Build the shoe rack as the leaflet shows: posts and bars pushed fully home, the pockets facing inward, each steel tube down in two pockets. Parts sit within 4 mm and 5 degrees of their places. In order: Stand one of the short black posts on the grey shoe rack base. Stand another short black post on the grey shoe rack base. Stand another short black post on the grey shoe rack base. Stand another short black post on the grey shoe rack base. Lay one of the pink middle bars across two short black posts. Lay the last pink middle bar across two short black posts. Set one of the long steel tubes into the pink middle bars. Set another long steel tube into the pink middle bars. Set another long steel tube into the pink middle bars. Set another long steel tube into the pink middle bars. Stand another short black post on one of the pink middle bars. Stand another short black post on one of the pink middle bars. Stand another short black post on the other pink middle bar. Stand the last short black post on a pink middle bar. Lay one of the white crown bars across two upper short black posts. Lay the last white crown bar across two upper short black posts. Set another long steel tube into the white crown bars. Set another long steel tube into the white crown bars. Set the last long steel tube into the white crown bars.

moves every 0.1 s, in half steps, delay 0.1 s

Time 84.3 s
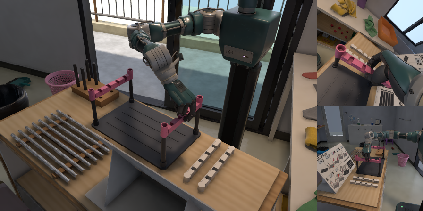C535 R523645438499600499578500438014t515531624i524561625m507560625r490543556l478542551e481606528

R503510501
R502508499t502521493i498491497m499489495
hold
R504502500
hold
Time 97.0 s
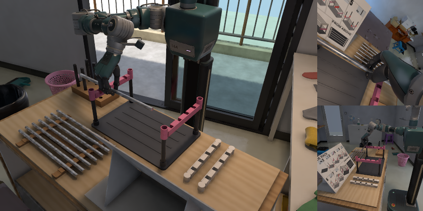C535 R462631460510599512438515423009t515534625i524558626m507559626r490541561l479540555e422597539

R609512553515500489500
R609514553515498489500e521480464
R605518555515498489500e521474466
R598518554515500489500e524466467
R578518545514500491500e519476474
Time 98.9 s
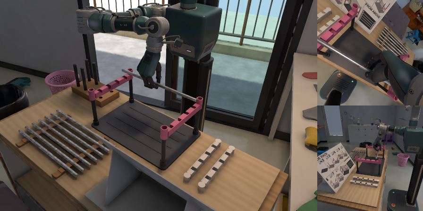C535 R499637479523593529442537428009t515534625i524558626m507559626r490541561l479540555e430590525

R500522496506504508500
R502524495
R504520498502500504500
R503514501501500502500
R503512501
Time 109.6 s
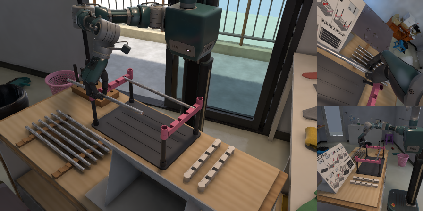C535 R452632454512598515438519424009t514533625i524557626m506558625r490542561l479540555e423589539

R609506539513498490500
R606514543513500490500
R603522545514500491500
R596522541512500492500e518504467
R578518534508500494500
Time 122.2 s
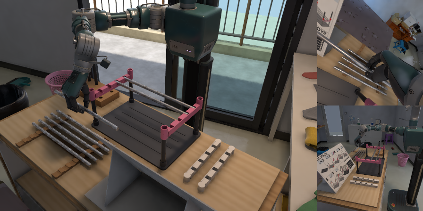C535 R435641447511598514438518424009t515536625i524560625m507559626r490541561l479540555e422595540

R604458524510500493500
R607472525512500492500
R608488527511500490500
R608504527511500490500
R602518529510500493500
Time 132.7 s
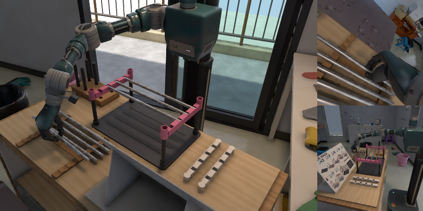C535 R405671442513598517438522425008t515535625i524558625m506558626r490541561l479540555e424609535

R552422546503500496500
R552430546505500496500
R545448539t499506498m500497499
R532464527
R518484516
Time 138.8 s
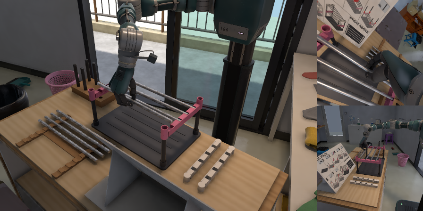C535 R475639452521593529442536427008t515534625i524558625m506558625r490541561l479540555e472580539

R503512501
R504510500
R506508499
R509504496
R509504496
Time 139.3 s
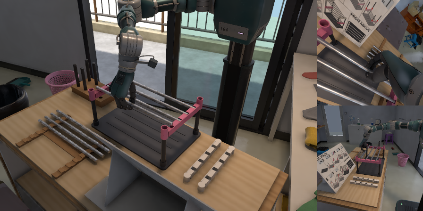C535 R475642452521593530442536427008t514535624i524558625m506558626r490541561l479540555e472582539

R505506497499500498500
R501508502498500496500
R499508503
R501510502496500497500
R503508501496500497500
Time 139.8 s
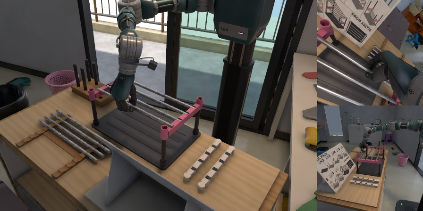C535 R476644451522593529443537427008t514535624i524558625m506558626r490541561l479540555e472583538

hold
R503500501
hold
hold
Rt500504499i500498499m500498499
Rt500501500i500499500m500499500
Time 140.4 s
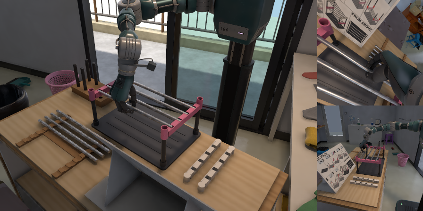C535 R476646451523593528443536426008t514535624i524558625m506558626r490541561l479540555e472584539

Rt500499500i500501500m500501500
Rt500499500i500501500m500501500
Rt500498500i500502500m500502500
Rt500498500i500503500m500503500
Rt500495500i500506500m500506500r500500501l500500501
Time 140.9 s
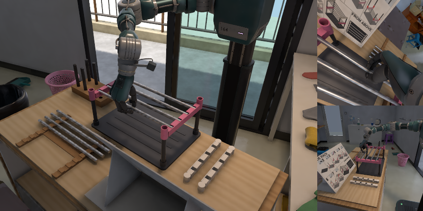C535 R476646451523593528443536426013t514532625i524560625m506560626r490541561l479540555e472584539

Rt501490500i500510500m500511500r500500502l500500502
Rt501490500i500510500m500511500l500499503
R503500501r500500502
Rr500500502
Rl500500501
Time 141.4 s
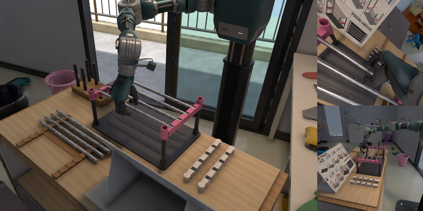C535 R476646451523593528443536426036t515521625i524572625m506573626r491541563l479539558e472584539

Rr499500502
hold
R503496501
R501490497
R498480496
R495468498e499482498
R487460506498498501500e495478509
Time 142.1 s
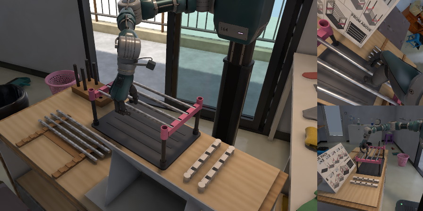C535 R475644451524593528443536426037t515521625i524573625m506573626r490541566l478539559e472584539

R470460521495490503500e489484529
R452464538491482504500e484492551
R435466555488476503500e481490573
R428468569488474503500
R429474580488474503500
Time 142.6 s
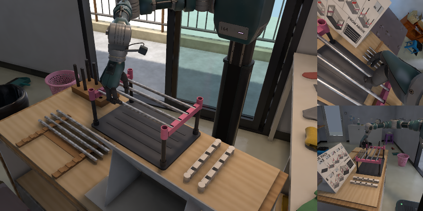C535 R465635458519595525451531419037t515521625i524573625m506573626r490541566l478539559e469579549

R437478587488474503500
R441488592488474503500
R445496594488476503500
R446502598488476503500e509502595
R448504597488476503500e514498591
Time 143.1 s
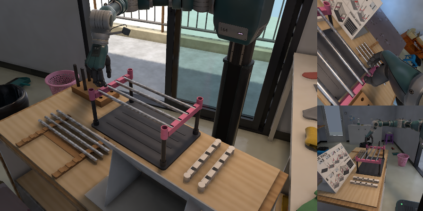C535 R448631480511598518470521407037t515521625i524573625m506573626r490541566l478539559e467580574

R446508596488476503500
R442512593489476505500
R437512591489476505500
R436512590490476502500
R433516589490478502500
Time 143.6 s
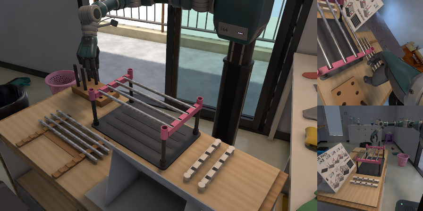C535 R433634504504599510490510401037t515521625i524573625m506573626r490541566l478539559e472580594

R434516586490480502500
R437516582491482504500
R443516577493482503500
R460514561495486503500
R476512542496490502500
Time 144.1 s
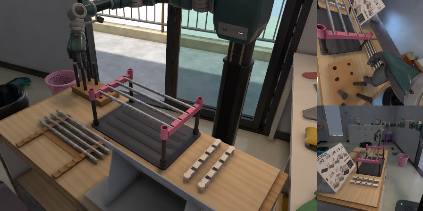C535 R416638525501600502508502400037t515521625i524573625m506573626r490541566l478539559e474582599

R490506525
R496502515499498503500
hold
hold
hold
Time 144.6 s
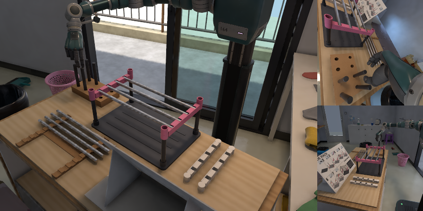C535 R412640532500600500512500401037t515521625i524573625m506573626r490541566l478539559e474583599

R503510501t500504500i500497500m500496500e493496490
R501524502502498499500t500506500i500495500m500494500e495502485
R501536502t500506500i500495500m500494500
R504542500t500506500i500495500m500494500
R504536503t500505500i500495500m500494500
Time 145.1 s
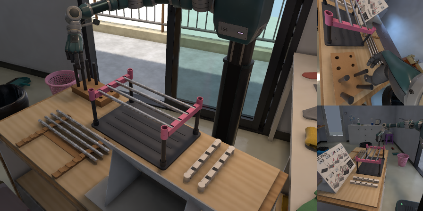C535 R412644532501600501513501401027t515526625i524568625m506568626r490541566l478539559e473583598

R504524500t500505500i500495500m500494500
R504512500t500505500i500495500m500494500
Rt500505500i500495500m500494500
Rt500506500i500494500m500494499
Rt500501500i500494500m500498499
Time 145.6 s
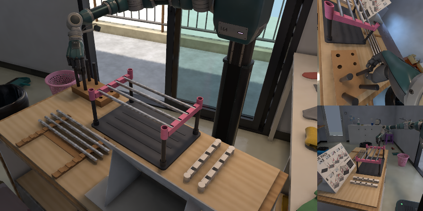C535 R412650532501600501513501401011t515533625i524561626m506559626r490541566l478539559e473585597

Rt500503499i500499500m500498499
Rt500506498i499499499m500497499r500500499l501500499
Rr500500498
R503494501l500500498
R504478500r500500498
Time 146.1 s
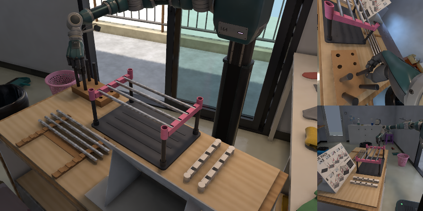C535 R412650532500600501513501401009t515534625i524559626m506558626r490541565l479539558e473585597

R504460498
R505450497
R509446491
R520438473
R534430451
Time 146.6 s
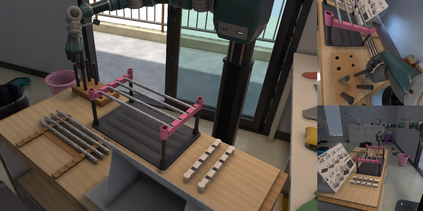C535 R412642531500600501513501401009t515534625i524559626m506558626r490540563l478539557e474583598

R545424437
R551424430
R554426426
R556430425e489482476
R557432425e488482470
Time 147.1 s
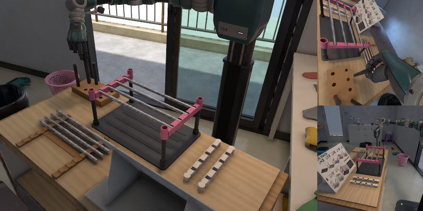C535 R422624516500600501513501401009t515534625i524559626m506558626r490540563l478539557e473579597

R561436423
R563442422500506500500
R566448418498512501500
R567454418498516501500
R571460416500516500500
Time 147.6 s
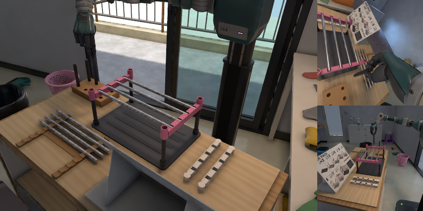C535 R437608496500600501509501400009t515534625i524559626m506558626r490540563l478539557e470576589

R574468417500516500500
R577476415500516500500e491486449
R578482417498518501500e493484442
R579486414498518501500e494484436
R578494417500516500500e497490427
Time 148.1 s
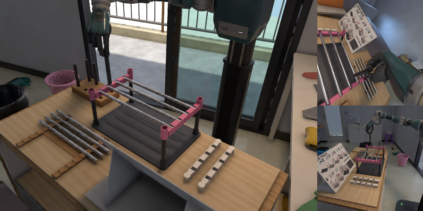C535 R455601474500600500494500400009t515534625i524559626m506558626r490540563l478539557e468572576

R580496416500516500500e500486425
R580500416500516500500
R580500416498516501500
R580502416498514501500
R578504417500514500500
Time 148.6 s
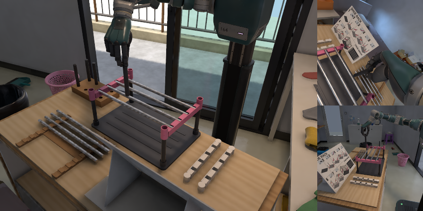C535 R474600452500600500480500402009t515534625i524559626m506558626r490540563l478539557e468569556

R577502415500516500500e526486409
R577502415500516500500e533484405
R576502418498514501500e538488407
R571502425498514501500e543490412
R556502441498512501500
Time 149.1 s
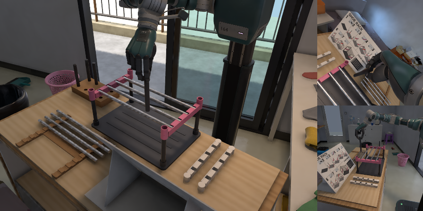C535 R493601430500600500467500405009t515534625i524559626m506558626r490540563l478539557e475566531

R538500458500508500500
R522500476500504500500
R514500487
hold
hold
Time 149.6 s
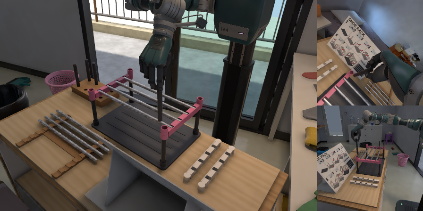C535 R501602420500600500461500408009t515534625i524559626m506558626r490540563l478539557e482565520

hold
hold
hold
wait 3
R515504489
R526508479
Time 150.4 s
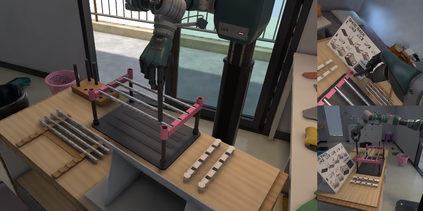C535 R501602420500600500461500408009t515534625i524559626m506558626r490540563l478539557e482565520

R526512479
R515512489
R506512499
R504512503
R504514503
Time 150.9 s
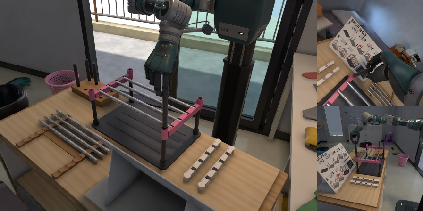C535 R505605416500600500462500408009t515534625i524559626m506558626r490540563l478539557e484566516

R505516502
R508520503
R511522504
R508518503
R504510500
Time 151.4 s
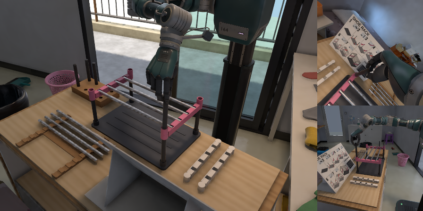C535 R506610417500600500461500408009t515534625i524559626m506558626r490540563l478539557e484569516

R504504500
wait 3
Rt500502499m500498499
Rt500499500i500500501m500500501
Ri500501500m500501500
Rt500499500i500502500m500502500
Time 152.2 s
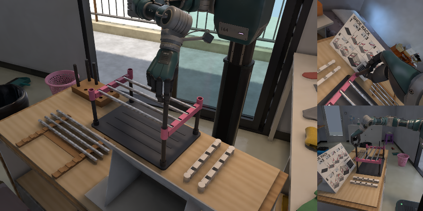C535 R506611417500600500461500408010t515533625i524559626m506558626r490540563l478539557e484569516

Rt500498500i500503500m500503500
Rt500497500i500503500m500504500
Rt500493499i500508499m500509499r500500501l500500501
Rt500489499i500512499m500513499r500500502l500500502
Rt500491500i500509500
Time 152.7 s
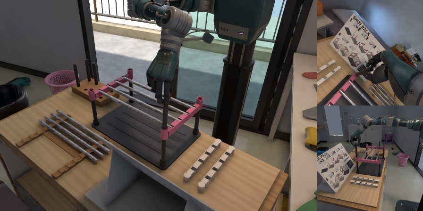C535 R506611417500600500461500408019t515529625i524564626m506563626r490540563l478539557e484569516

Rt500495500m500505500r500500502l501500501
Rl501500501
hold
R503486501
R503464501e504478498
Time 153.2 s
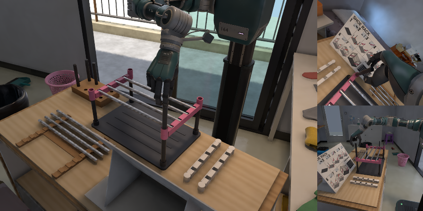C535 R506611417500600500461500408037t515521624i524573626m506573626r490540566l479539559e484569516

R500446504e503468501
R496444511
R481454526500496500500
R466470549500486500500
R450486572500478500500
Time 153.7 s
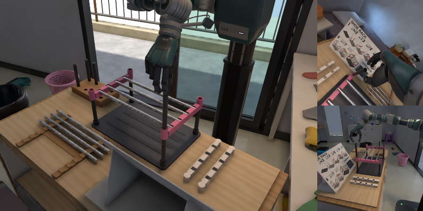C535 R505600419500600500462500407037t515521624i524573626m506573626r490540566l479539560e483564519

R441500587500474500500
R438510593500474500500e452520604
R439518595500476500500
R440522594500478500500
R442526593502478499500
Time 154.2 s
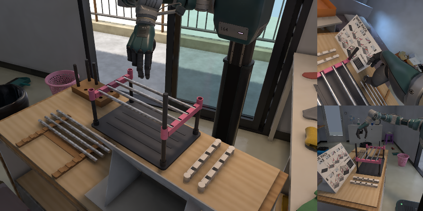C535 R489600440500600499482499402037t515521624i524573626m506573626r490540566l479539560e471568543

R440530594503478501500
R442532593500478500500
R445534594500478500500e497520601
R445534594500476500500
R445536594502476499500
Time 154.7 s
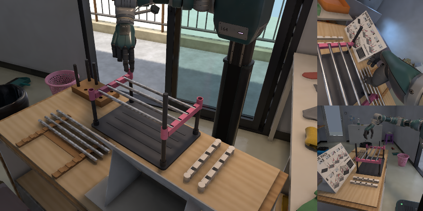C535 R474608464500600499502499400037t515521624i524573626m506573626r490540566l479539560e467575569

R447540593502474499500
R446540592500472500500
R444538593500472500500
R444538593501470502500
R444536593501468502500
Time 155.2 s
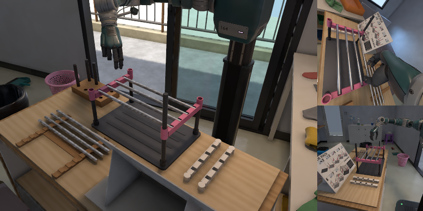C535 R459618488500600500525500403037t515521624i524573626m506573626r490540566l479539560e470579590

R442536593500468500500
R440532594502468499500
R439530592503470501500
R441530592501472502500
R442530593500478500500
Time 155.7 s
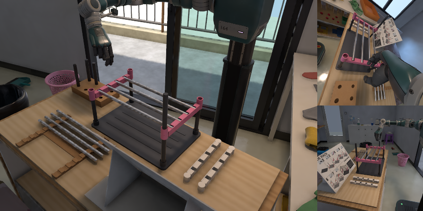C535 R444627512500600500550500413037t515521624i524573626m506573626r490540566l479539560e474580599

R443530595500484500500
R445530594
R448534593
R456530580
R469522561
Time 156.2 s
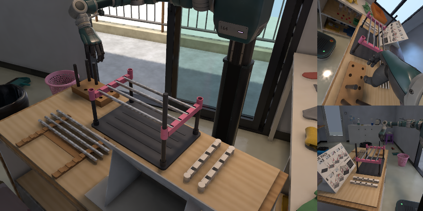C535 R429635536500600499560499420037t515521624i524573626m506573626r490540566l479539560e475581603

R481514540
R492506521
R498502510
R502500504
hold
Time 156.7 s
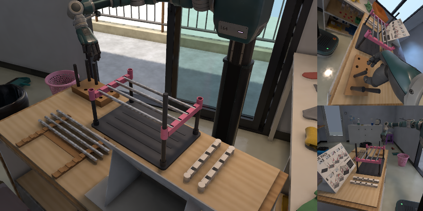C535 R424639546500600500560500420037t515521624i524573626m506573626r490540566l479539560e476581603

hold
R501512497501498502500t500503500i500496500m500497500
R499528494t500505500i500494500m500495500
R500540496502498499500i500494500m500494500
R502542499t500504500i500494500m500494500
R503536501t500504500i500494500m500494500
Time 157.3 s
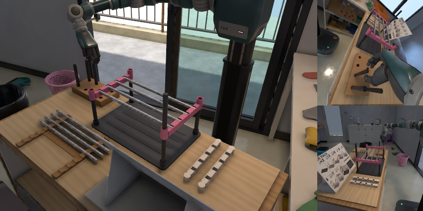C535 R423644545500600501561501420028t515525624i524568626m506569626r490540566l479539560e475583601

R504524500i500494500m500494500
R504512500t500504500i500493500m500494500
Rt500504500i500493499m500494499
Rt500504500i500493499m500494499
Rt500504500i500494500m500495500
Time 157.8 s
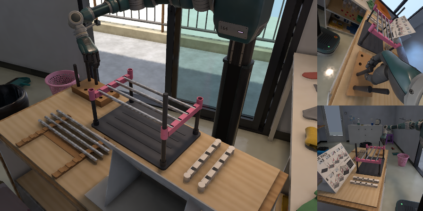C535 R423650546500600501561501421013t515530624i524557626m506559625r490540566l479539560e475585600

Rt500501500i500498500m501500500
Rt500504499i499500499m500500499r500500499l500500499
Rr500500498l500500498
R504494500
R504478500t500502499r500500498l501500498
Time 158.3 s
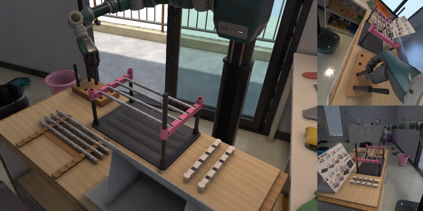C535 R423650546500600501561501421010t515532624i524556625m506558625r490540565l478539559e475585600

R504458498
R507446497
R514442491
R530432475
R548424456
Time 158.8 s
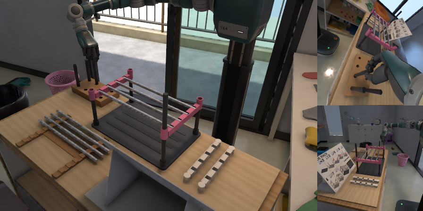C535 R424641545500600501561501421010t515532624i524556625m506558625r490540563l479539557e475582602

R563418442
R568418437
R571422436500504500500
R572428433498512501500
R576432431498520501500
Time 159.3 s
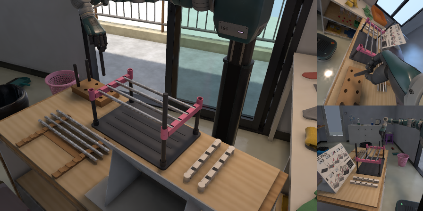C535 R438621531500600501560501420010t515532624i524556625m506558625r490540563l479539557e477578605

R579436432499524498500
R584442430499526498500
R586450429499528498500e494492492
R590458429498530501500e492492488
R595466429498532501500e491494480
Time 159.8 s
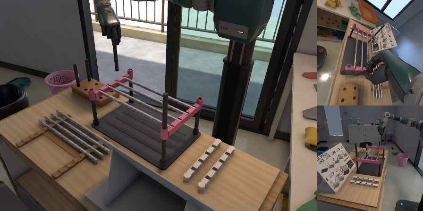C535 R457606513500600501542501409010t515532624i524556625m506558625r490540563l479539557e476577605

R600474431499532498500e485496472
R601480433499532498500e485498463
R605490436500532500500
R607496441498532501500
R611502444497532499500
